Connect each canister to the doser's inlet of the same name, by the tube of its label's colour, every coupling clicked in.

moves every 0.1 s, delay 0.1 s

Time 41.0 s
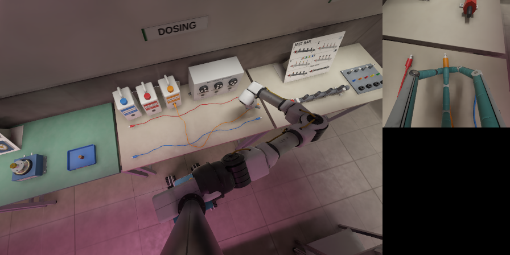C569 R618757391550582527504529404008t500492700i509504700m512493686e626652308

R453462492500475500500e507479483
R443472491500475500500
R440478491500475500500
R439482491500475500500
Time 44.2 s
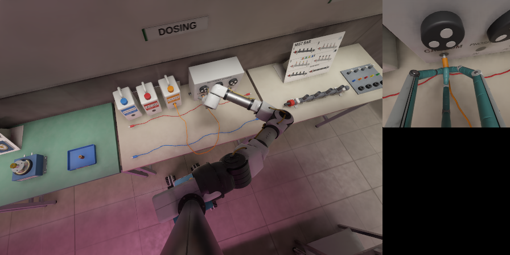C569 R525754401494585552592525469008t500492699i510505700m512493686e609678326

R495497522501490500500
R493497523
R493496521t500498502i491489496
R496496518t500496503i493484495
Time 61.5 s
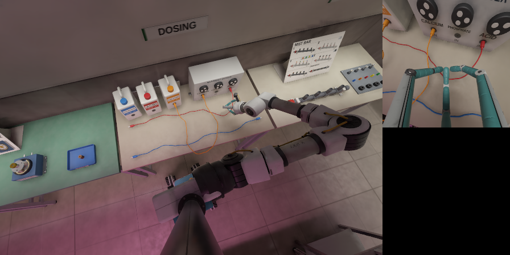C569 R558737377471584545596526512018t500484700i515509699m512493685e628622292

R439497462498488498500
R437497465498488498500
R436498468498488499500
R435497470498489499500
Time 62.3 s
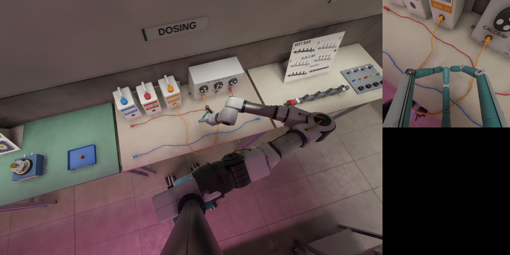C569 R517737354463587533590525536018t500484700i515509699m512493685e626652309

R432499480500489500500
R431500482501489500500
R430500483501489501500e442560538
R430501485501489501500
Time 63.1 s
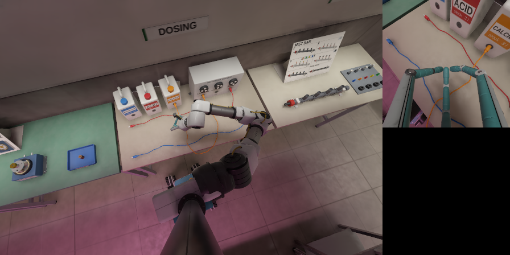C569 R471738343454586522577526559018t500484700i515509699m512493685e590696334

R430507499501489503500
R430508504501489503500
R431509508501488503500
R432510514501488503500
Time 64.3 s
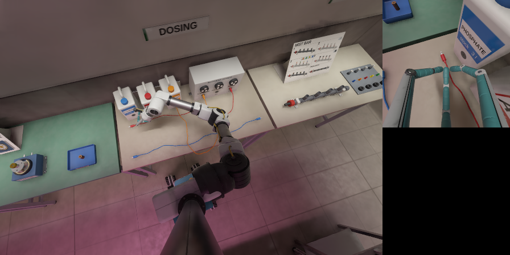C569 R409752358442582503546529584018t500484700i515509699m512493685e537706343

hold
hold
hold
hold
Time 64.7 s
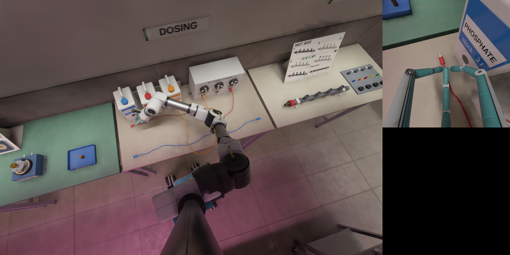C569 R405757359442581502543529586018t500484700i515509699m512493685e534708342

hold
hold
R500500499
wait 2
R495504497500499500500
R489509495
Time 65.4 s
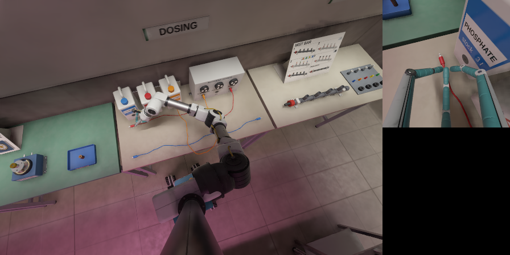C569 R405758359442581502543529586018t500484700i515509699m512493685e534708342

R484517493
R484521493500499500500
R489521494
R493516496500499500500
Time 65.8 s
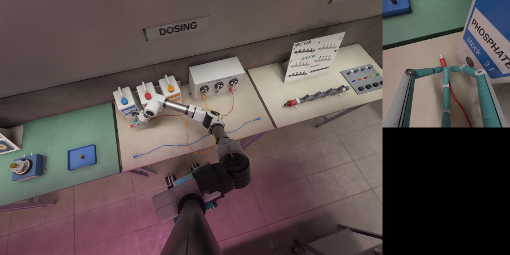C569 R401762358442581501542529586018t500484700i515509699m512493685e531709340

R497510498
hold
hold
hold
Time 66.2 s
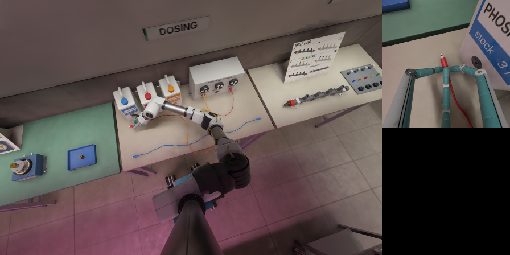C569 R399767357442581500541529586018t500484700i515509699m512493685e529711339

Rt500507500i492495499
hold
Rt500507500i492495499
Rt500506500i492495499
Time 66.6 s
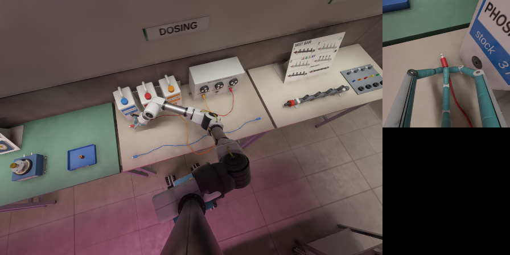C569 R399767357442581500541529586011t500489700i510506699m512493685e529711339

Rt500508499
Rt500509498i492494498
Rt500511497i490492496
Rt500512496i489490495
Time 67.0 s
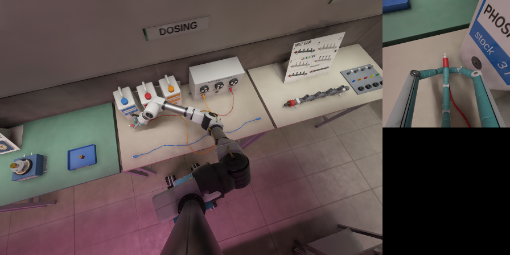C569 R399767357441581500541529586009t500491701i508506700m512493685e529711339

Rt500513495i490489495
Rt500511495i491488495
hold
hold
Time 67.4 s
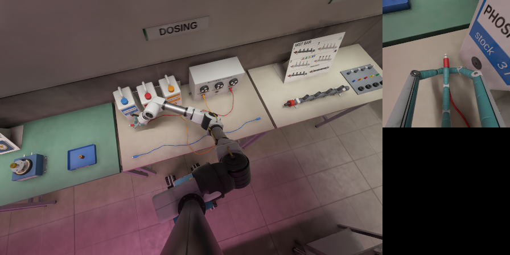C569 R399767357441581500541529586008t500493700i507506700m512493685e529711339

hold
R500496499e499502499
R500491498500501499500
R500480498500506500500
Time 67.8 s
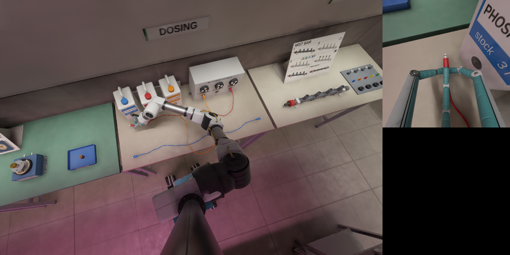C569 R399767357441581500541529586008t500492700i507506699m512493685e529711339

R499469497500512500500
R502461496500518500500
R504458495500521500500
R512461494500523499500
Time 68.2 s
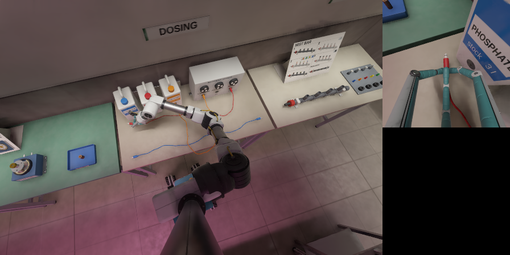C569 R399758357442581506550529581007t500493700i507506699m512493685e529709340

R521466493500524499500
R530473493500524500500e514502500
R536479492500524500500
R539485491500524500500
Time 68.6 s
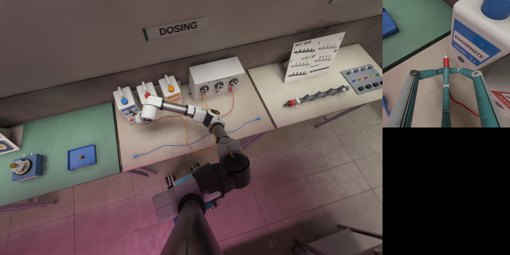C569 R406747356446581521570529565007t500493700i507506700m512493685e532707342

R540489491500525499500
R540493491500525499500
R541497492500525499500
R541501491501524499500e514501500
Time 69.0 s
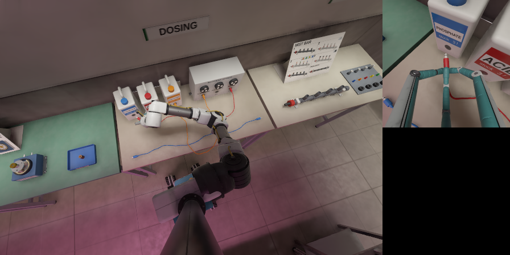C569 R419743355454581535585530544007t500493700i507506700m512493685e537710341

R540505491501524499500e514492507
R539508492500524499500e513484512
R537512494500524499500e510482513
R531516501500524499500e504484511
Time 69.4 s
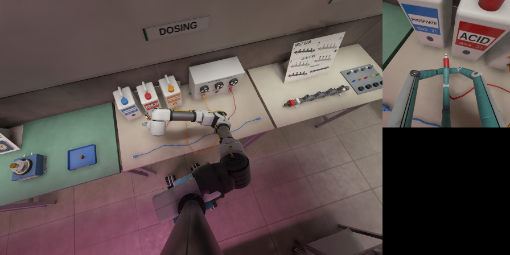C569 R433744353465581547594529519007t500493700i507506700m512493685e542709342

R522519508500524499500e497487509
R509518514500521499500e490487509
R500514515500516500500e487486509
R496508511500510500500e490489507
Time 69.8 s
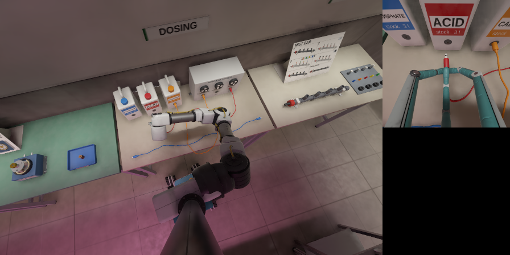C569 R443750356479581555595529493007t500493700i507506700m512493685e541704345

hold
hold
hold
hold
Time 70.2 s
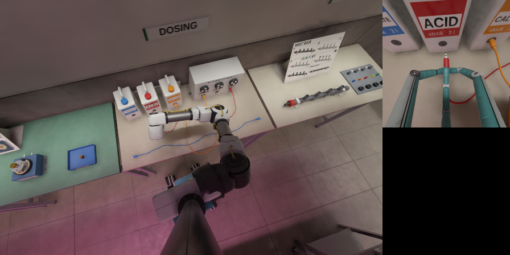C569 R443752359484581556594529485007t500493700i507506700m512493685e538701346

R496500505499498499500e502491506
R493501512499496499500e502482510
R490502519499495499500e502474514
R490501520499495500500e502473514
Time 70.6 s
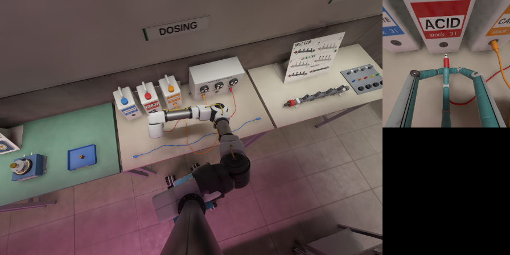C569 R441753361483582555595528487007t500493700i507506700m512493685e538699348

R491500518e501480510
R492499516e501488506
R492499517
R491499520
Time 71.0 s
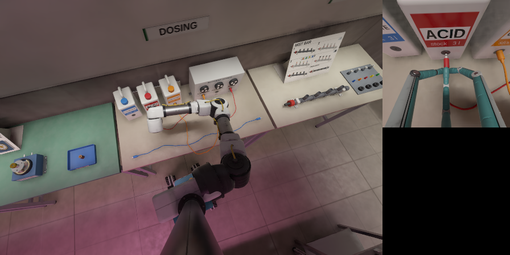C569 R438754367481582554595528490007t500493700i507506700m512493685e538692351

R490499523
R489498528
R491497533t500498501i495487497
R493497537t500495503i493485496
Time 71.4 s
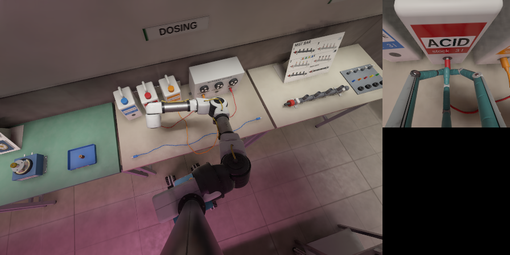C569 R435754374481583553596528490007t500496698i505511699m512494685e536691353

R496498529t500495503i493484495
R499497518t500496503i493484495
R500498509t500497502i493484495
R501499500i493484495
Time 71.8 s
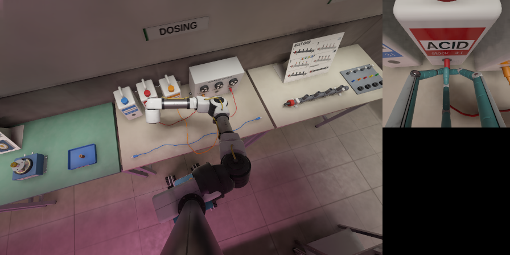C569 R434753379481583552596528491007t500493700i505509699m512493686e536690354

R503499494
R504499490
R503499491i496491497
R501498492t500502500i493491496
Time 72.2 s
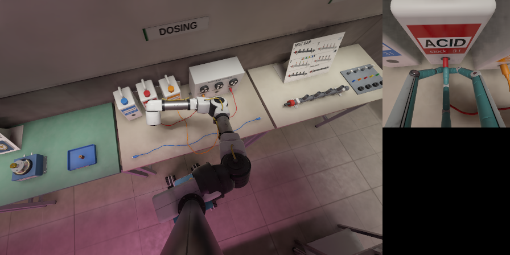C569 R435754376481582554595528490009t500487702i506503699m512493686e537690352

Rt500501500i489492495
Rt500501500i488493494
Rt500500501i487495494
Ri486497494
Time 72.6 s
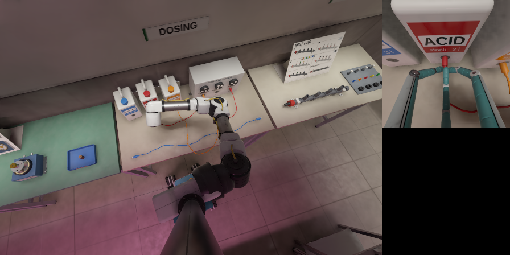C569 R435754375481582554595528490009t500486703i506501698m511493686e537690352

Rt500496498i505504498
Rt500496498i505502498
Rt500496498i508502500
Rt500497499i509504503
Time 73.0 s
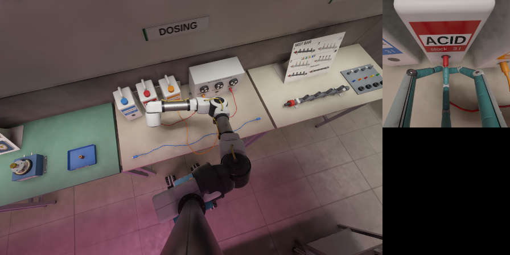C569 R435753375481582554595528490014t500482702i508504696m512493686e536690352

Rt500500499
Rt500502499i504504502
Rt500503499
Rt500503499
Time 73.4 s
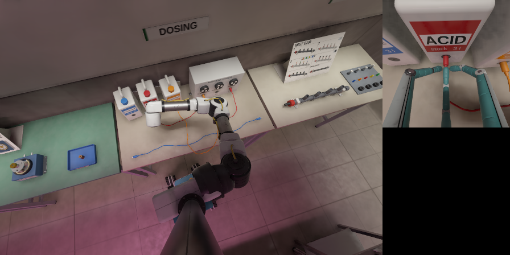C569 R435753375481582554595528490020t500482701i516508699m512493686e537690352

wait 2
R501495498
R502491497501499500500
R505482493501495500500
R507475486500489500500
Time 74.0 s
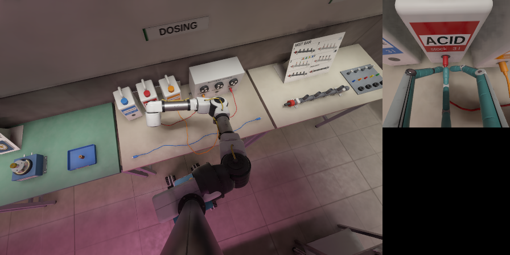C569 R436752375481582554595528490019t500484700i515509699m512493686e537690352

R508469478500483500500
R507469471500479500500
R502475465500477500500
R496484460500476499500
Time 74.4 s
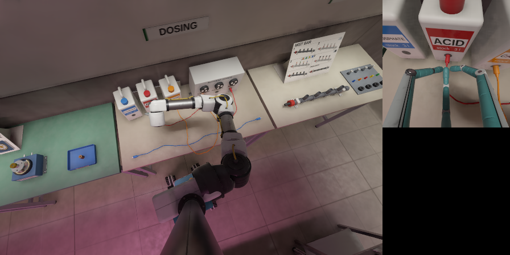C569 R438744369472582550596529506019t500484700i515509699m512493686e544686354

R492491458500476499500
R489495456500476499500
R489497457500476500500
R489500456499476500500
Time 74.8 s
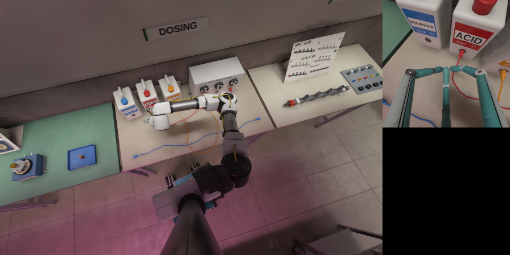C569 R435740355460582541591528532019t500484700i516509699m512493686e547683355

R489502457499476500500
R488503456499476500500
R488504457500476500500
R487506457500476500500
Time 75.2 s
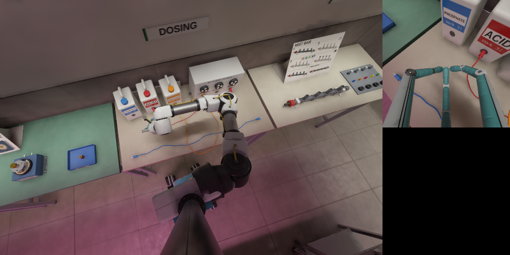C569 R431740340451582529579528555019t500484700i515509699m512493686e547684355

R488508458500476499500
R488509458499476499500
R488511458499476500500
R487512459500476500500
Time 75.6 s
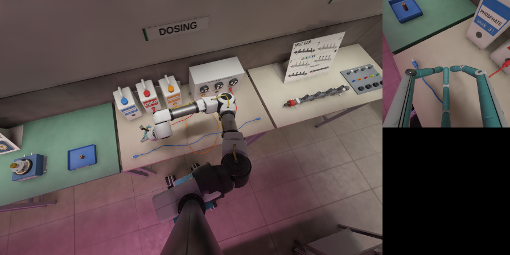C569 R426743326446583514561527574019t500484700i515509699m512493686e545684355

R488513459500476500500
R487515461500476500500
R485521466500476500500
R484526472500477500500
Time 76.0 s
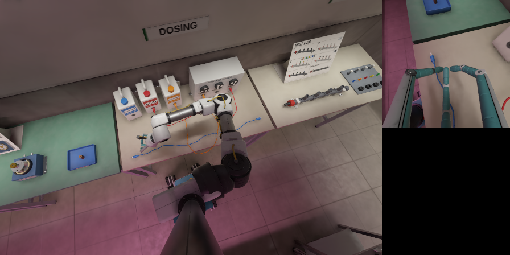C569 R422747311444583499539527588019t500484700i515509699m512493686e541686354

R485527481500480500500
R487523489499484500500
R492515494
hold
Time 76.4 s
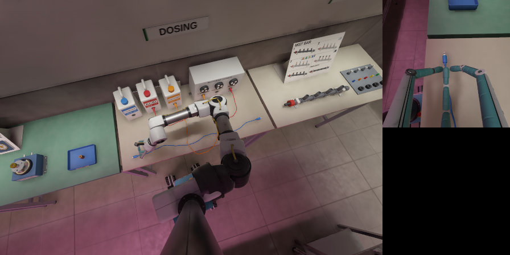C569 R418756303446583486517527595019t500484700i515509699m512493686e536689353

hold
hold
hold
R493504497
